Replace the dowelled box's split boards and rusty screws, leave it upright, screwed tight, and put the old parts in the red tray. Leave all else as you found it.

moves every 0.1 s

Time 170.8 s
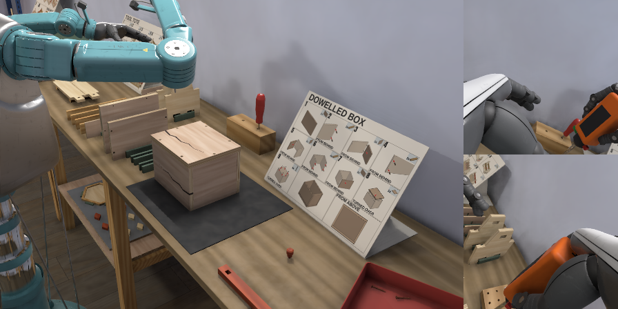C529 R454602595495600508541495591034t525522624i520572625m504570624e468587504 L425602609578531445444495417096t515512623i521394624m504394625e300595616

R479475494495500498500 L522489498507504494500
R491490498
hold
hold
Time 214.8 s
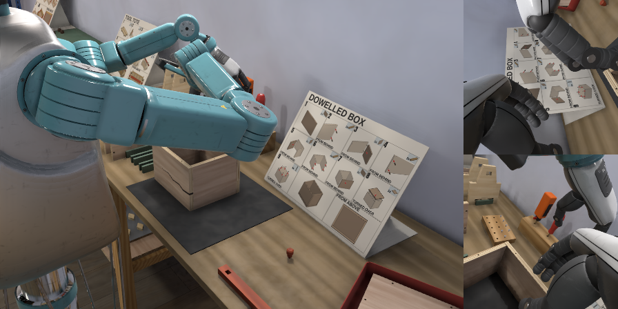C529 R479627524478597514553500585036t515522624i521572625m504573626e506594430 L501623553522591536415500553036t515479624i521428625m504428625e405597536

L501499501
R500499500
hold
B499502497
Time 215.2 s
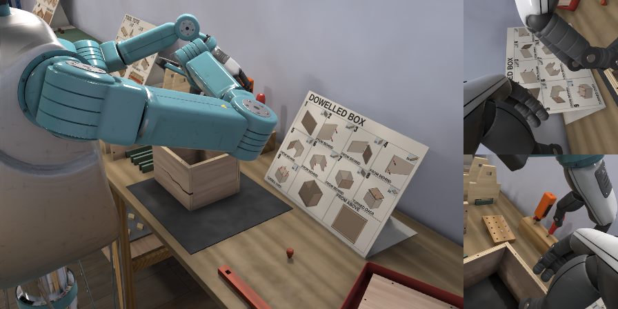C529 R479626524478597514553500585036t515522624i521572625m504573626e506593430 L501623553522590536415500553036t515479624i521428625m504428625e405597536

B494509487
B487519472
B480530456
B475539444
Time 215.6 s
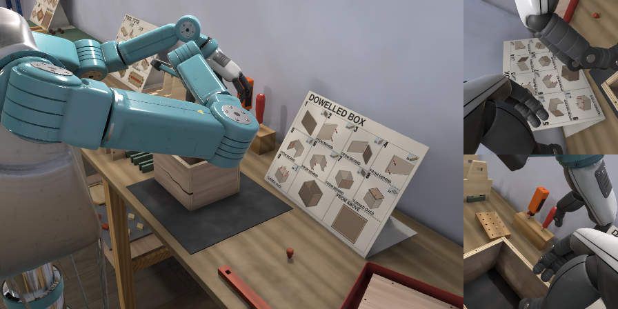C529 R477626518479597516561500579036t515522624i521572625m504573626e497593424 L502623545526591534421500561036t515479624i521428625m504428625e405597538

B472544436
B471546433
B472545434
B475541440
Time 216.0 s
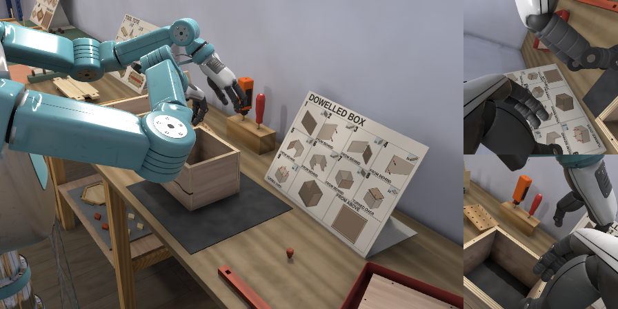C529 R470626508483597520575500566036t515522624i521572625m504573626e471593411 L500622529532590528435500576036t515479624i521428625m504428625e403597541

B479533451
L501500500499500500500 B485523465
B492512481
L502501499
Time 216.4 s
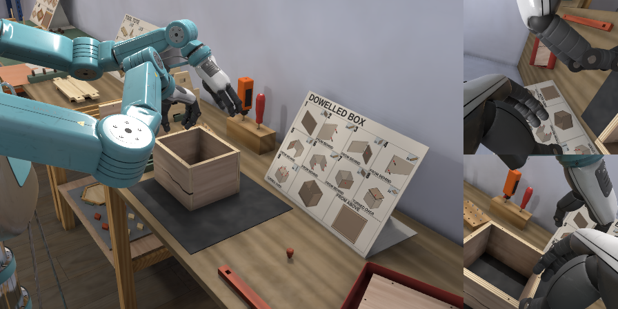C529 R466626504485597521581500558036t515522624i521572625m504573626e456593407 L498622522535591524442500581036t515479624i521428625m504428625e403597543

hold
hold
hold
hold
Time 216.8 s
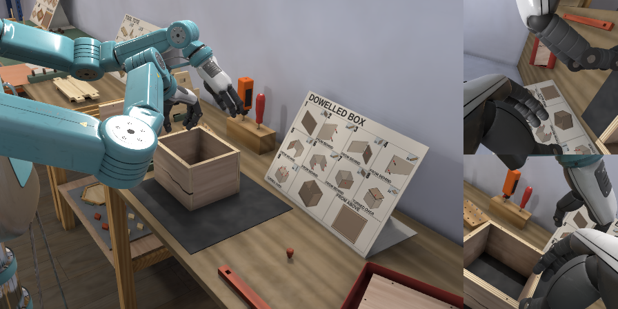C529 R467626504485597521581500559036t515522624i521572625m504573626e456593407 L498622522534591524442500581036t515479624i521428625m504428625e403597543

hold
hold
R501516504 L500517500
R501532508 L500534500
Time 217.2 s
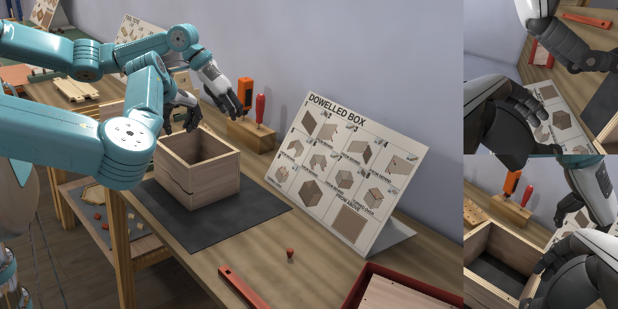C529 R467631505485597521581500559036t515522624i521572625m504573626e456594407 L498627522534591524441500581036t515479624i521428625m504428625e403598543

R501540510 L499543499
R503539510 L500541499
R502539509 L500541499
R502539508 L500541500
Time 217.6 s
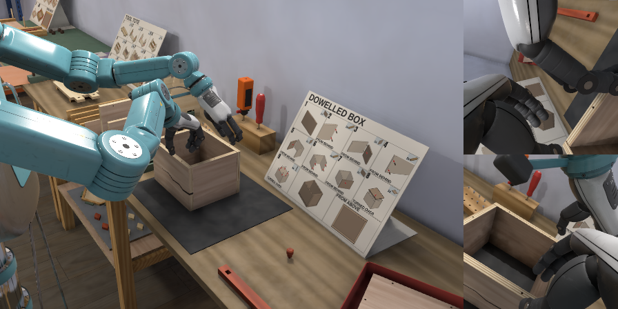C529 R468647509485597521581500559036t515522624i521572625m504573626e452602410 L498645521534591524442500581036t515479624i521428625m504428625e400605540

R501539506e491513506 L499542500
R501540503 L499542499
R500540501 L500541499
R500537500 L500538500
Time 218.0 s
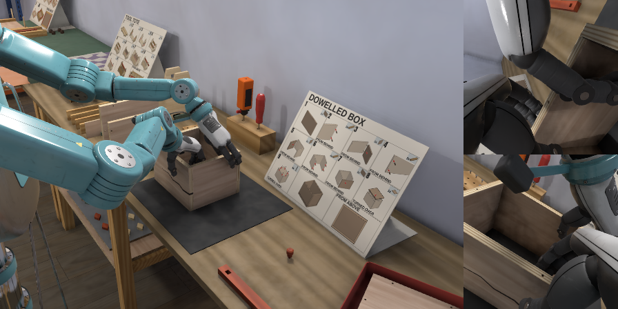C529 R468664510485597521581500559036t515522624i521572625m504573626e447608413 L498662521534591524442500581036t515479624i521428625m504428625e399610536

R500523500 L500524500
hold
R500502499
hold
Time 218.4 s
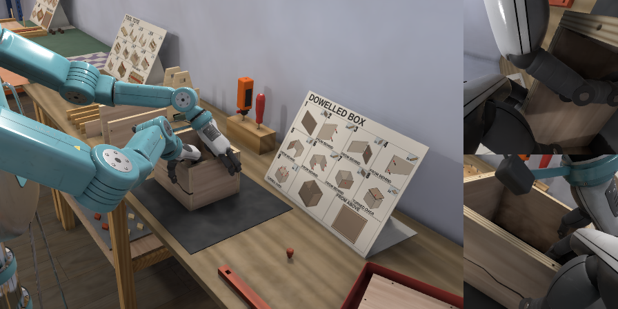C529 R468668510485597521581500559036t515522624i521572625m504573626e445610414 L498666521534591524442500581036t515479624i521428625m504428625e400611533

hold
Rt500506500i500495500m500494500 Lt500495500i500504500m500505500
hold
Ri500495500 Li500504500m500505500
Rt500504500i500495500m500494500 Lt500496500i500504500m500505500
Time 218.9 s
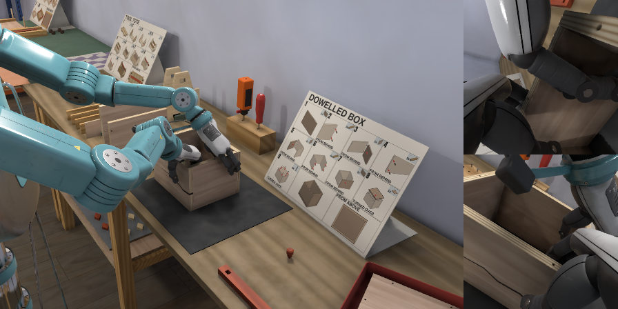C529 R468668510485597521581500559026t515527624i521568625m504568626e445610414 L498666521534591524442500581027t515474624i521432625m504432625e400611533

Rt500504500i500495500m500494500 Lt500496500i500504500m500505500
Rt500504500i500495500m500494500 Li500504500m500505500
Rt500504500i500495500m500494499 Lt500496500i500504500m500505500
Rt500504500i500495500m500494500 Lt500496500i500504500m500505500
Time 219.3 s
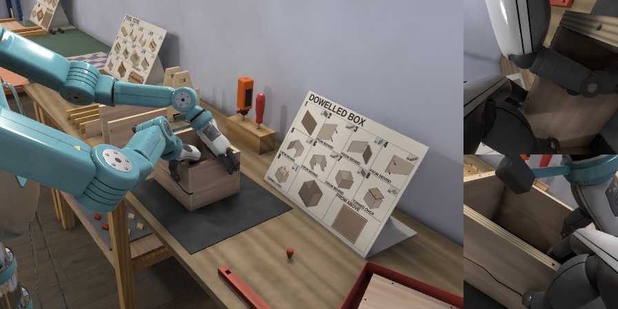C529 R468668510485597520581500559015t516531624i521562625m505561626e445610414 L498666521534591524442500581018t515470624i521436625m504438625e400611533

Rt500504500i500495500m499494500 Lt500496500i500505500m500505500
Rt500504500i500495500m499500500 Lt500496500i500505500m500505500
Rt500504500 Lt500496500i500505500m500500499
Rt501515495i500490496m500493497 Lt499496500i500505500m500499499
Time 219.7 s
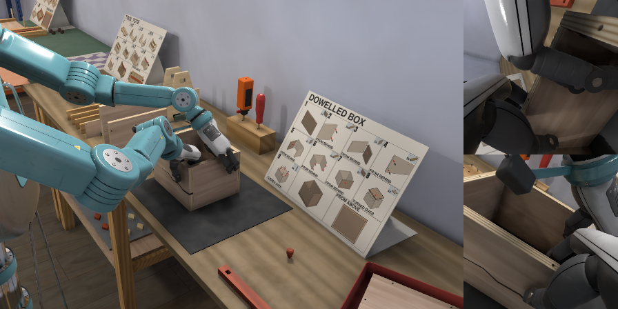C529 R468668510485597520581500559009t515534625i521558626m504559626e445610414 L498666521534591524442500581010t516466624i521441626m504442626e400611533

Rt503530486i499480490m501486494 Lt500493498i500505498m500504498
Rt506540476i498472484m501482491 Lt502477490i499515493m500511496
Ri498473485 Lt505464481i499525487m501515494
Rt505540477i497473486m501483492 Lt506461477i499527485m501516492
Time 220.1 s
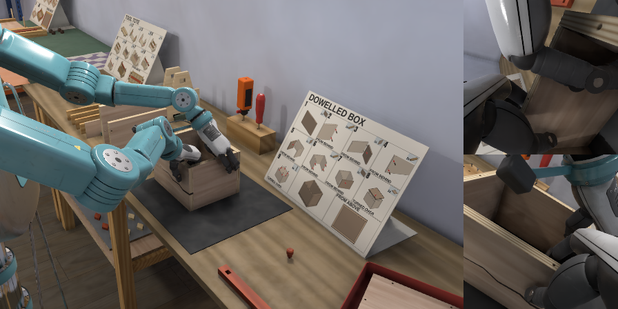C529 R468668510485597520581500559005t515536624i521557625m503557625e445610414 L498666521534591524442500581006t515464624i520443625m504442625e400611533

R500499498 L501500501i499527485
R498500497 L502500502m500516492
R497500496 L504500503t505462478
R495500496 L505500504
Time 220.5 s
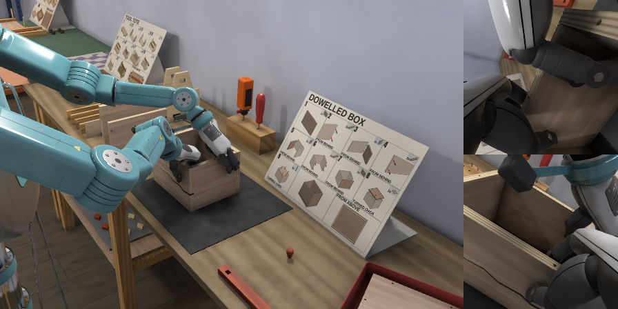C529 R468668510486597520581499559005t514537624i521557625m502558626e445610413 L499666521534591524442501581005t517463623i521443625m504443625e400610533

R493500497 L505500505
R492500498t507538478i498471485m503481490 L506500506
R491500499i498471485m503482491 L506500507
R491501499 L506500507501499499500
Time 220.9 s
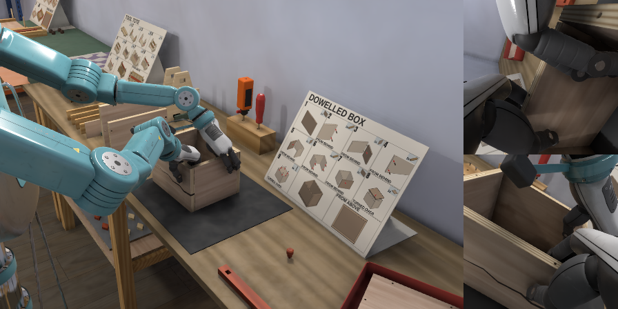C529 R467668508486597520581499558005t514539623i521558626m505559627e445611412 L499666522534591524442500581005t518463624i522443625m504444625e402609532

R492501500
L504500503
R497500501 L502500502
R500500503 L498500499
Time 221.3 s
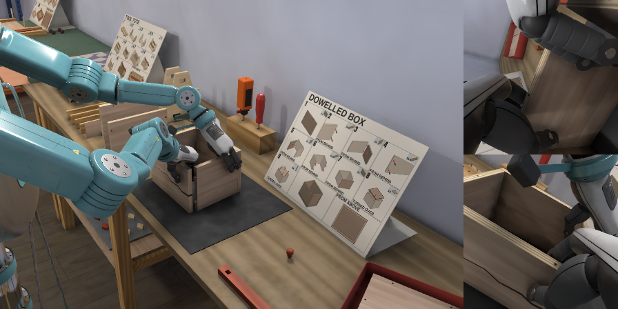C529 R467668508486597521581499558005t514538623i521558626m501559626e445611411 L500666522534591524442500581005t518463624i522443625m504444625e402608532

R501500505 L496500498
R500500504 L495500497
L496500497
Rt507540477i499474486
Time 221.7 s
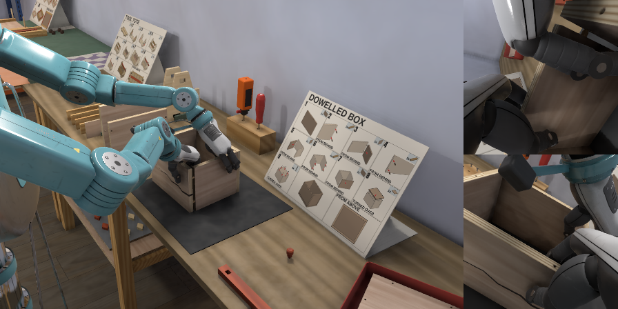C529 R467668509485597521581500559005t514536624i521556625m501557626e445611412 L499666522534591525441500581005t517463624i521443625m503443625e400610533

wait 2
Rt503522491i500487494m502492496 Lt502479491i499514494m501508496
Rt501500500i501500500m500499500 Lt500501500i500501500m500501500
Rt500499500i500501500m500501500 Li500499500m500499500
Rt500499500i500502500m499502500 Lt500501500i500499500m500498500
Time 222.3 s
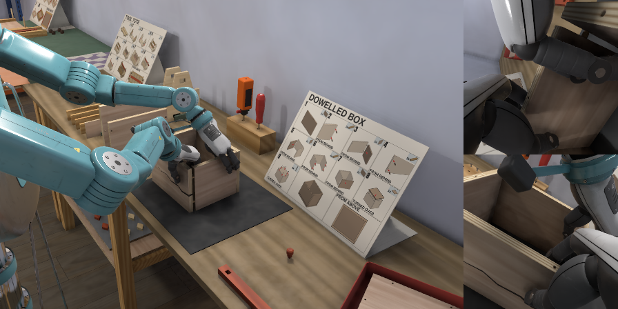C529 R467668509485597521581500559009t513533624i521557625m501558626e445611413 L498666521534591525441500581009t517466624i522441625m503442626e400610533

Rt500499500i499502500m500503500 Lt500501499i500498499m500498499
Ri500503500m500503500 Lt500502500i500498500m500497500
Rt501493499i500508500m501509499 Lt500508500i500491500m500492500
Rt502489499i500510500m501510499 Lt499512500i500486500m500487500
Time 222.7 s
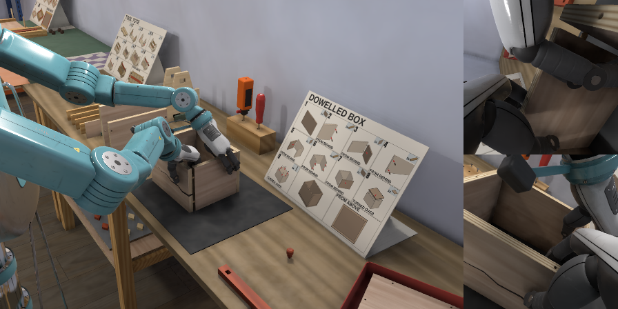C529 R467668510485597521581500559018t514529624i521562625m502564625e445611413 L498666521534591525441500581019t517470624i522436625m503436625e400611533

Rt502491500i500509500m502508499 Lt499511500i500490500
Rt501496501m502504500 Lm501494500
Rt500500501i501502500
hold
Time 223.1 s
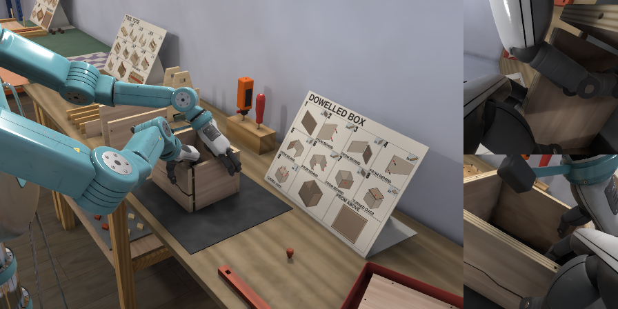C529 R467668510485597521581500559031t515523624i521569625m504570625e445611413 L498666521534591525441500581036t515479624i522428625m504428625e400611533

Rt500501500 L500488500t500500501
Rt500501500 L500468500
L494458506500500501500
L484463516499499502500
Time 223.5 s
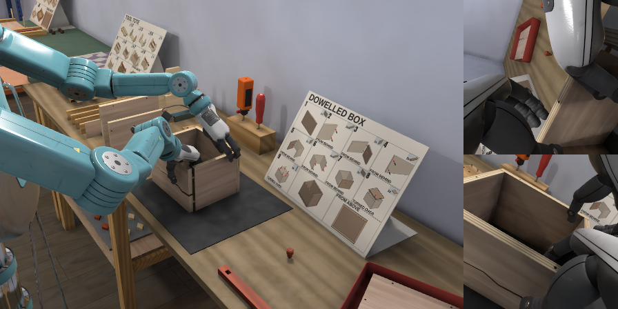C529 R467668510485597521581500559030t515524624i521569625m504570625e445611413 L496653523534591525441500581036t515479625i522428625m504428625e398609538

R497500505 L474476527497499503500
R490500514500499500500 L466489533496499504500
R484500520e495498518 L463497536496498505500
R483500522500498500500 L462500537497498505500
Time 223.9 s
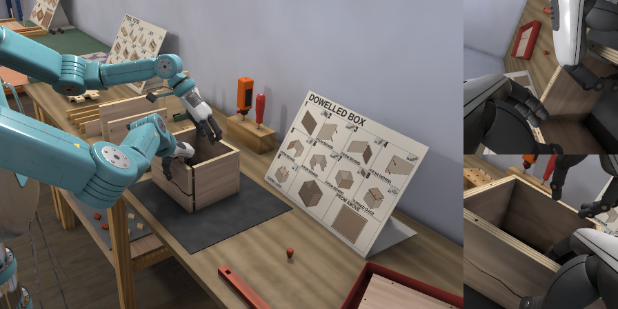C529 R462668516484597521580500560030t515524624i521569625m504570625e444611417 L482649536528594521439500579036t515479625i522428625m504428625e388611550

R484499522 L462501538497499505500
R483500521500499500500 L462501537496499505500
R483500522500499500500e491497521 L465507535496498504500
R483500522500498500500e494492522 L469518530497498504500
